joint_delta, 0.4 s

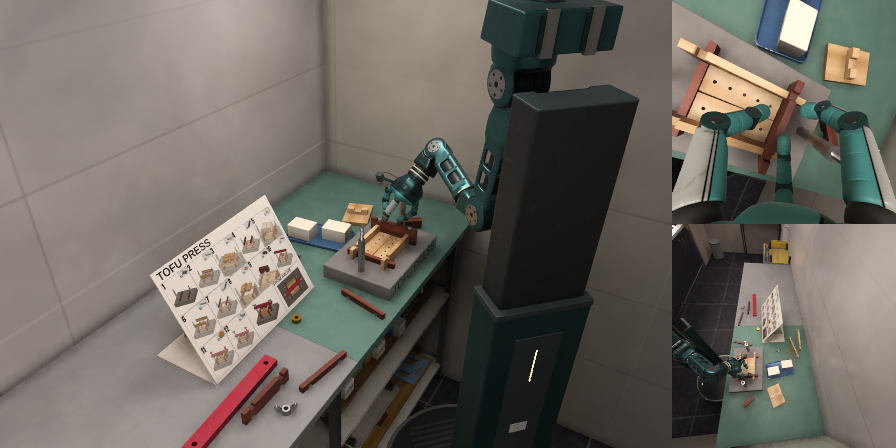R joints -6 0 109 49 -107 61, 410 154 136, 36 30 -89, 66 -75 1, 43, tips 0 -28 152, 27 16 152, -27 16 153. Torso joints 835. Base. Camera -968 651 1001, 83 -20 -53, -24 -97 -1

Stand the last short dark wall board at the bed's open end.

R391413631469552659499t500500500i500500500m500500500 B500500500
